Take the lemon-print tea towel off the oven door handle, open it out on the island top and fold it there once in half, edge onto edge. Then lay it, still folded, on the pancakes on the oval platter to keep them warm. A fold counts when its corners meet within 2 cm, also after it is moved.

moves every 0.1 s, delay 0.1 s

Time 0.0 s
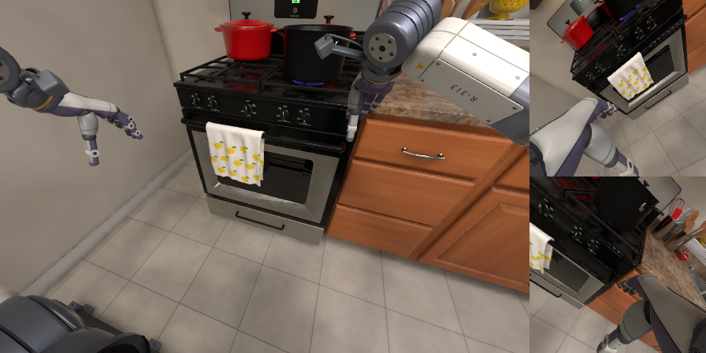C541 R553556360500600500533500594096t515488623i521606624m504606625r487607622l472604602e601535281 L414563348500600500467500406096t515512623i521394624m504394625r487393622l472396602e369569276 E519541

hold
B500503500
B500510500
B500521500
B500531500
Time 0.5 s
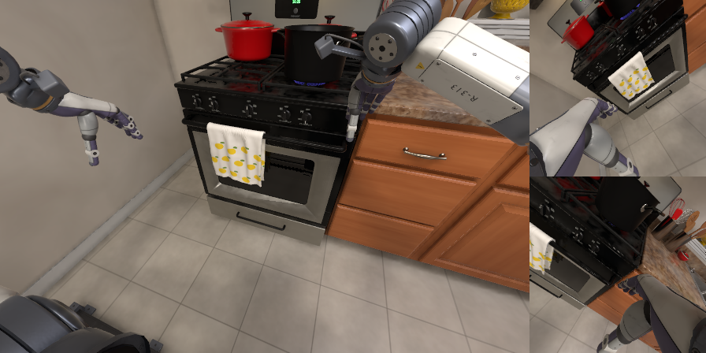C541 R553556360500600500533500594096t515488623i521606624m504606625r487607622l472604602e600535281 L414562348500600500467500406096t515512623i521394624m504394625r487393622l472396602e369569276 E519541

B500541500
B501549500
B501557500
B500562500
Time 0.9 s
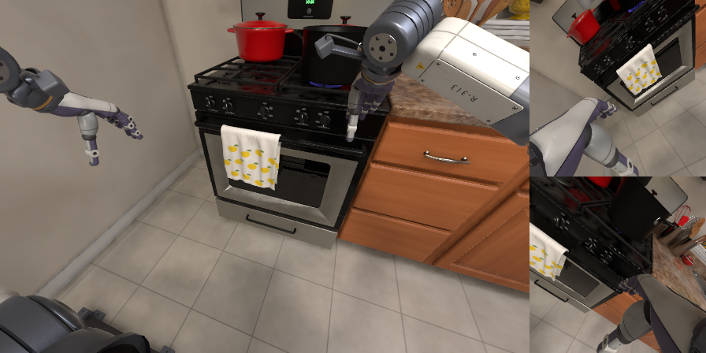C541 R553556360500600500533500594096t515488623i521606624m504606625r487607622l472604602e601535281 L414563348500600500467500406096t515512623i521394624m504394625r487393622l472396602e369569276 E519541

B500566500
B500568500
B500569500
B501568500
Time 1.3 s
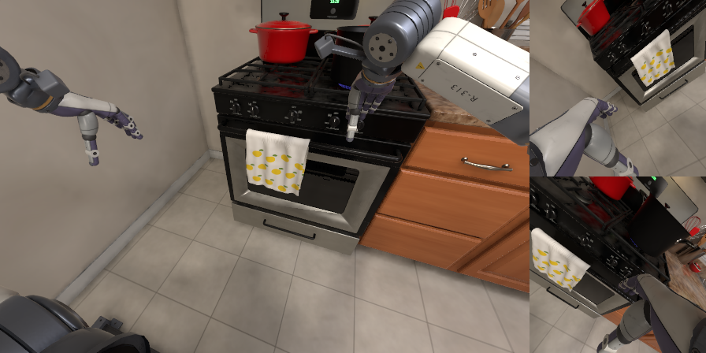C541 R553556360500600500533500594096t515488623i521606624m504606625r487607622l472604602e604535280 L414563348500600500467500406096t515512623i521394624m504394625r487393622l472396602e373569275 E519541

B501565500
B500561500
B500555500
B500549500
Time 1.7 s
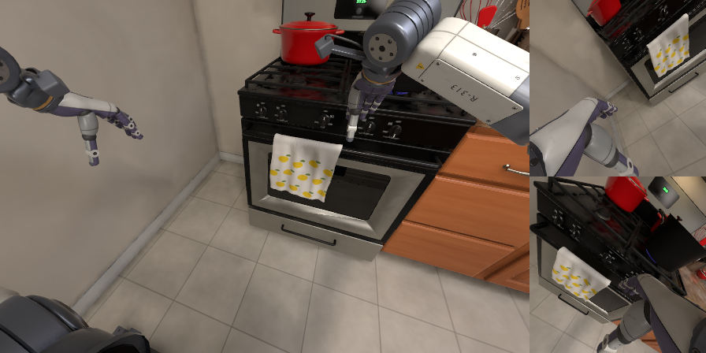C541 R553556360500600500533500594096t515488623i521606624m504606625r487607622l472604602e604535280 L415563348500600500467500406096t515512623i521394624m504394625r487393622l472396602e372569275 E519541

B500541500
B500532500
B500521500
B500510500
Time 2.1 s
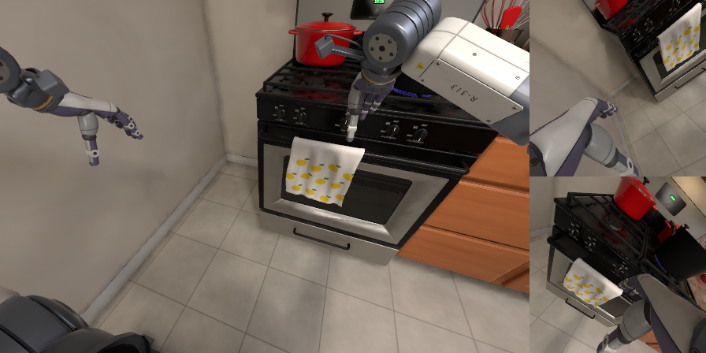C541 R553556360500600500533500594096t515488623i521606624m504606625r487607622l472604602e601535281 L415563348500600500467500406096t515512623i521394624m504394625r487393622l472396602e370569276 E519541

hold
hold
hold
hold
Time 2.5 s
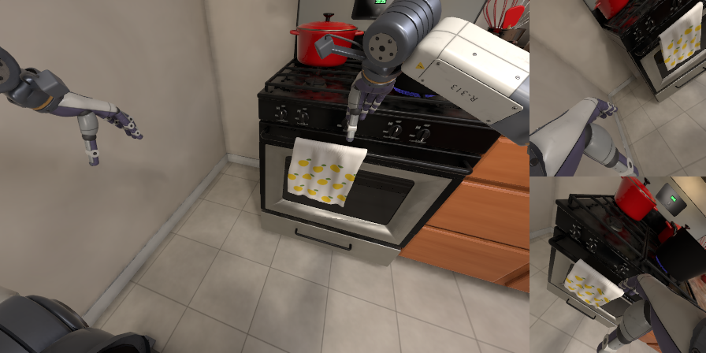C541 R553556360500600500533500594096t515488623i521606624m504606625r487607622l472604602e601535281 L414563348500600500467500406096t515512623i521394624m504394625r487393622l472396602e369569276 E519541

hold
hold
Le503505505
hold
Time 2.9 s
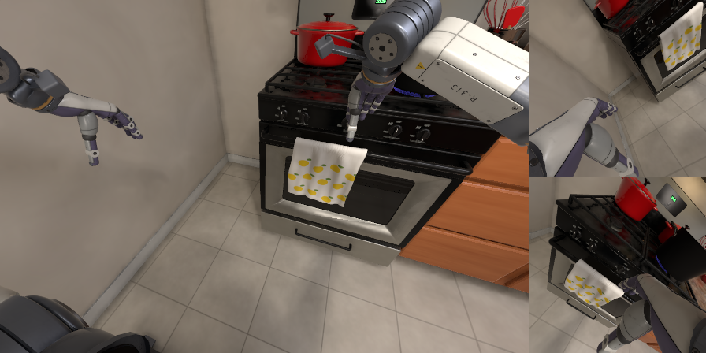C541 R553556360500600500533500594096t515488623i521606624m504606625r487607622l472604602e601535281 L414563348500600500467500406096t515512623i521394624m504394625r487393622l472396602e369569276 E519541

Le504508507
Le505509508
R501500500t500504501i500496501m500495500r500495500l500497502 L501500501t500496501i500504501m500505500r500505500l500503502e505509508
R504505500502501503500t500512501i500488501m500488500r500488500l500491505 L508505504500499497500t500489501i500512501m500512500r500512500l500509505e503507504
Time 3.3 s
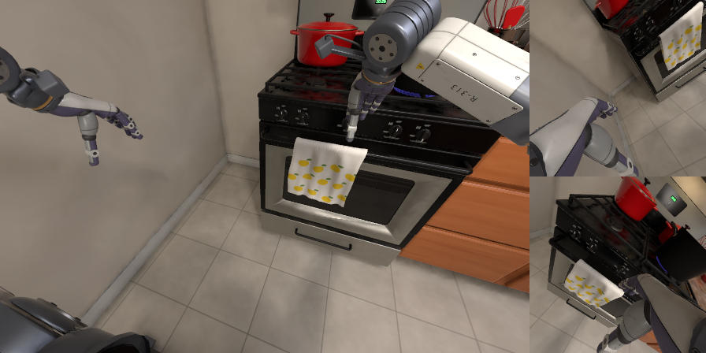C541 R553556360500600500533500594096t515488623i521605624m504606625r487606622l472604602e601536281 L414563348500600500467500406096t515512623i521395624m504394625r487393622l472396602e371573279 E519541

R509512501505502506500i500486501m500488500r500488500 L517511509500498493500t500488501i500514501m500512500r500512500e502507502
R515520502507503509500t500512500i500489500m500488500r500488500l501491504 L527517516500497488500t500487500i500511500m500512500r500512500l501509504
R518525502509504511500t500512500i500489500m500488500r500488500l501490503 L534521520500496485500t500488500i500511500m500512500r500512500l501510503
R519527502510504513500t500513500i500489500m500488500r500488500l500490502 L537524522500496484500t500488500i500511500m500512500r500512500l500510502e506514504
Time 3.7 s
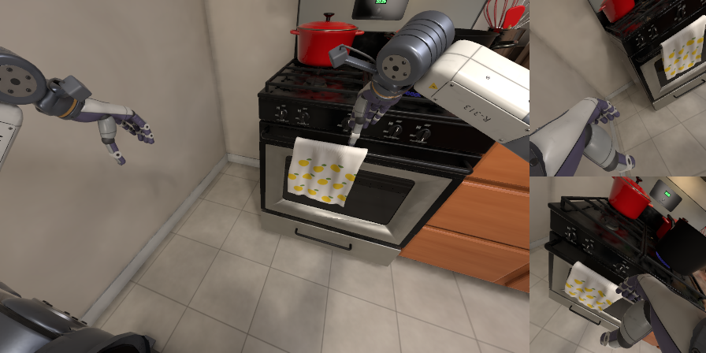C541 R557561361491599508537496593073t515503624i521590626m504591625r488591622l472593608e607540278 L423568353513599500470504405072t515497624i521410626m504409625r488409622l472407608e372575281 E519541

R520528502511504514500t500513500i500489500m500488500r500488500l500487501 L538525522500496483500t500487500i500511500m500512500r500512500l500513501e507514505
R520528503510504513500t500502500i500500499m500499500r500495500l500494500 L538525522500496483500t500498500i500500499m500501500r500506500l500506500e507515504
R519528502510504513500t501511499i500495499m500497499r500495500l500495500 L538525522501496483500t500489499i500505499m500503499r500505500l500505500e507515504
R519528502510504513500t500503500i500495500m500495500r500496500l500497500 L538525522501495483500t500497500i500505500m500505500r500504500l500503500e510519506
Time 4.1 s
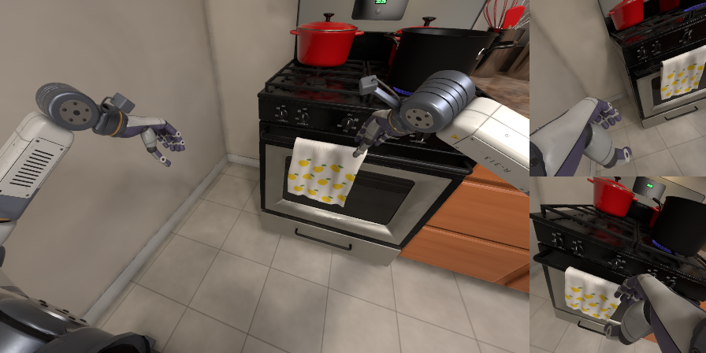C541 R564572362475594522543490590050t515515624i521579625m504580625r488579622l473580609e618554269 L438577361533594500476509403050t515485625i521421625m504420625r488421622l473420609e374580282 E519541

R519528502510504513500t500503500i500495500m500495500l500497500 L538525521500495483500t500497500i500505500m500505500l500503500
R519528503511504513500i500501500m500499500 L538525522500495483500i500499500m500501500
R519529503511505513500t500512498i500495499m500498499 L539526522500496483500t501488498i500505499m500502499
R519529502510505513500t500501500i500499500m500498500 L538525522501496483500t500499500i500501500m500502500
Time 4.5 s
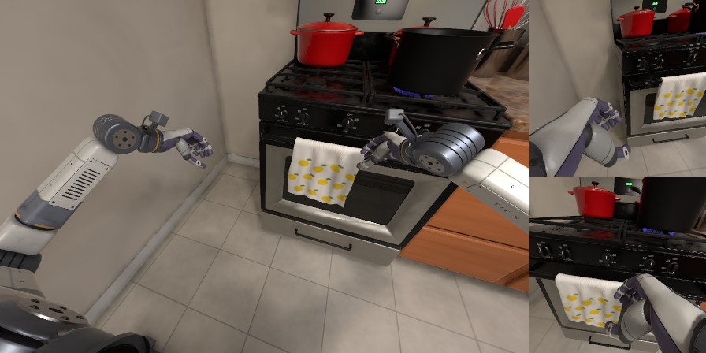C541 R572585364458581540551485585042t515519624i521576625m504576625r488575622l473577609e625567258 L458589371557582504487514402042t515481624i521424625m504424625r488425622l472423609e380589286 E519541

R519529502510504513500t500507499i500496500m500497500 L538526522501495483500t500493499i500504500m500503500
R519528503511504513500t500494501i500501501m500500501 L538526522500495483500t499506501i500499501m500500501
R520529503511504513500 L539526521500496483500
R519530503510504513500 L539527521500496483500
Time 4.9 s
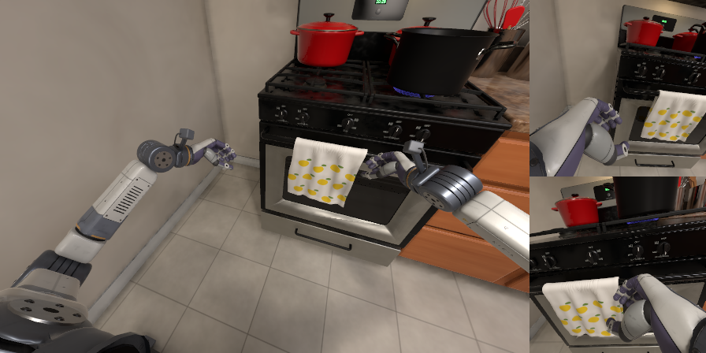C541 R579595365448567552559483579034t515524624i521573625m504574625r488575622l473577609e628579247 L473598379574567508495516401034t515476624i521427625m504426625r488425622l472423609e393605290 E519541

R519529503510505513500t500498500 L539526521500495484500t500502500
R517529503511505513500e485543483 L539527522500495484500
R517529503511504513500e477549484 L539526522500495483500
R518530503510504513500e471549486 L539527521500495483500
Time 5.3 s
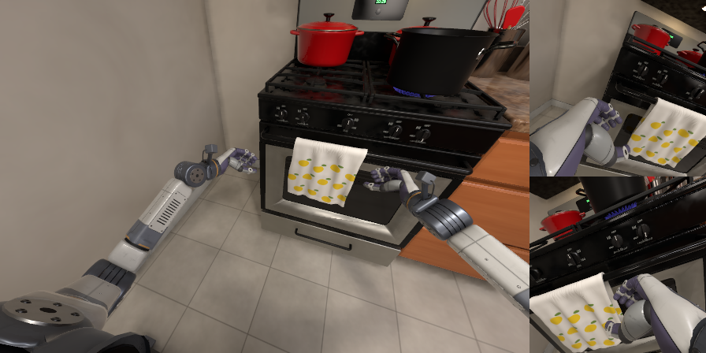C541 R587608367440545566567484572040t515519624i521574626m504575626r488575622l473577609e625594240 L492609390589545513506515401040t515481624i521426626m504425626r488425622l472423609e411619291 E519541

R518529503510505513500e469544489 L538526520500495484500
R515524502508504511500e474533494 L530521517500496487500
R510517502506503507500 L521515513500497491500
R505508501504502504500 L511508507
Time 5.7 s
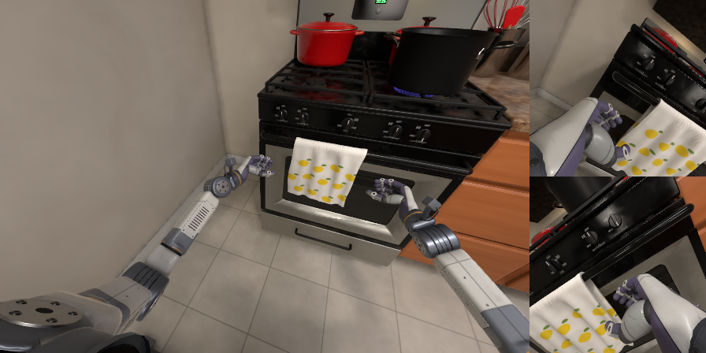C541 R593618368438527573573487567040t515519624i521574626m504575626r488575622l473577609e613611235 L506618397595526517514513402040t515481624i521426626m504425626r488425622l472423609e428625292 E519541

L503503502500499499500
R500500500
hold
R499500501t500504500i500496500m500496500r500496500l500496500 L501500500t500496500i500504500m500504500r500504500l500504500
R497500507t500507499i500496499m500498499 L506500504t501493499i500504499m500502499
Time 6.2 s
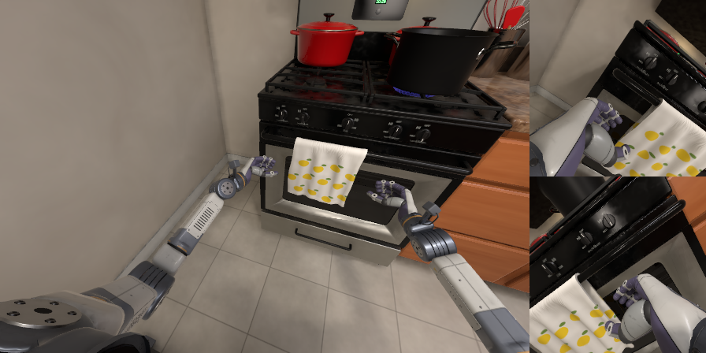C541 R595620369438522575575487565040t515519624i521574626m504575626r488575622l473577609e611614235 L509620399595523519517513402040t515481624i521426626m504425626r488425622l472423609e431625293 E519541

R493501515t500503500i500497500m500497500l500498500 L513501508t500497500i500503500m500503500
R489503524t500507499i500495499m500497499l500499500e486502524 L521502513t501493499i500505499m500503499
R487503530t500499500i500500501m500498500e480502530 L526504516501500500500t500501500i500500501m500501500
R483505529i500501500e476504529 L529504513i500499500
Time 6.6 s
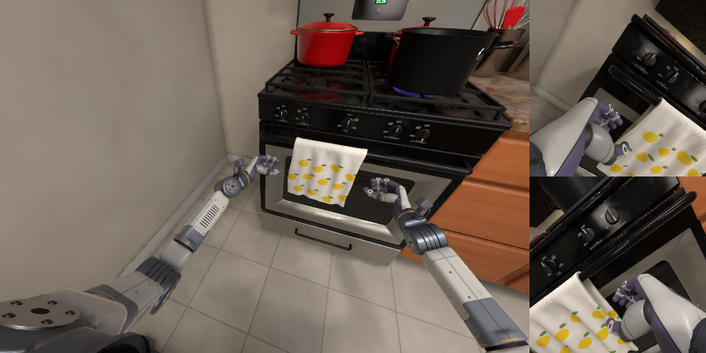C541 R592620375438522575574487565031t515525624i521569625m504571625r488571622l472574609e608615241 L514620402595523519517513402030t515475624i521431625m504429625r488429622l472427609e436624296 E519541

R479506525t500497501e473506525 L529505507500500500500
R476508518e470511518 L529507499
R476510512e470513512 L526510494
R482522506499500500500e477511507 L519522493500500500500
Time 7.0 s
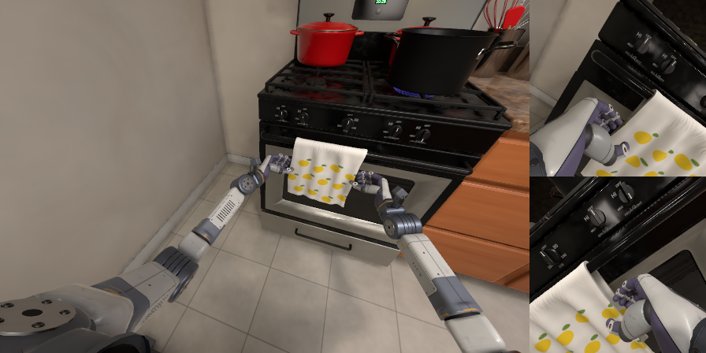C541 R584623385438522575574487566032t515523624i521570625m504570625r488571622l472573609e597617251 L527622405596522519516513402032t515477624i521430625m504429625r488429622l472427609e446622300 E519541

R489533503 L510533496e506501499
R496540501 L503541499e516504494
R499540500 L501541500
R501542499 L500542500
